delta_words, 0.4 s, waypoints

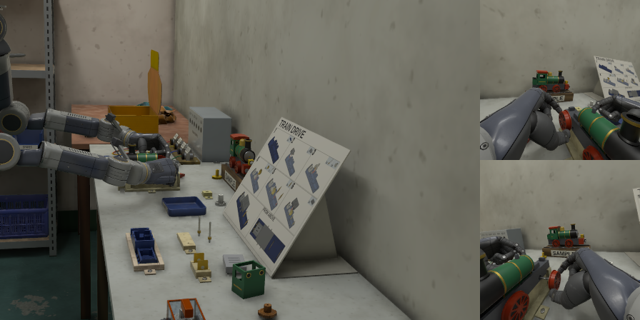R -204 465 1772, 6 59 81, 89 -40 23, 21, tips 15 22 124, 15 71 125, 6 45 63, -10 43 56, -22 42 50. L -235 436 1884, 44 59 -68, -89 41 -23, 22, tips 14 -21 124, 15 -72 125, 7 -44 66, -10 -42 58, -22 -41 53. Base. Camera 517, 1 22 98, 100 -5 0

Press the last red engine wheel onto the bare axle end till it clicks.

R left 3 away 9 close 15t501511498i501489498m500499500r500499500l501500500 L down 8 near 2 close 15t500493499i500505499m500500500r500500500l501500501 B500500500
